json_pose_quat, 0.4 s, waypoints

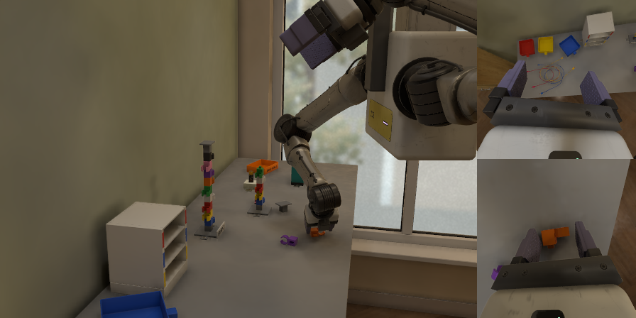R 181 -279 35, -1 -65 -76, -99 -9 9, 60. L 324 388 607, 76 -16 -63, -40 -88 -26, 94. Base. Camera 419 1217 643, 1 -97 -25, -100 -1 0
{"right": {"position": [0.181, -0.279, 0.035], "rotation": [0.263, 0.702, -0.623, 0.224], "gripper": 0.060}, "left": {"position": [0.324, 0.388, 0.607], "rotation": [0.029, -0.868, 0.245, -0.430], "gripper": 0.094}, "base": [0.000, 0.000, 0.000]}

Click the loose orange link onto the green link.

{"right": {"position": [0.182, -0.278, 0.026], "rotation": [0.264, 0.702, -0.623, 0.223], "gripper": 0.052}, "left": {"position": [0.325, 0.388, 0.607]}}
